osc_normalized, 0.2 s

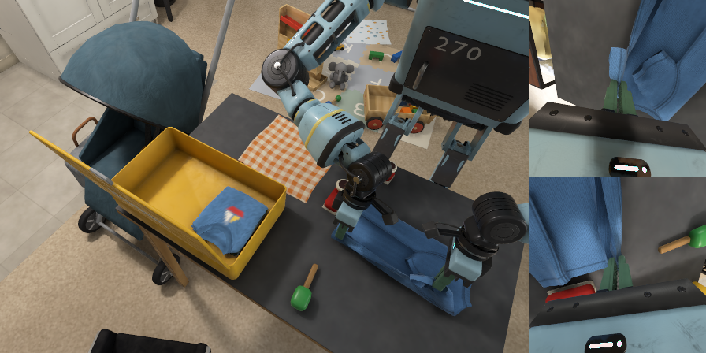R 465 -94 38, 25 1 -97, 97 2 25, 5. L 481 140 83, 31 0 -95, -95 -1 -31, 5. Base. Camera 872 -66 806, -48 -30 -82, -54 84 0

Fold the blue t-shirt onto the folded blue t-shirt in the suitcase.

[-0.032, 0.003, 0.005, -0.006, -0.060, 0.000, 0.88, -0.088, 0.005, 0.003, -0.002, -0.066, 0.000, 0.88, 0.000, 0.000, 0.000]
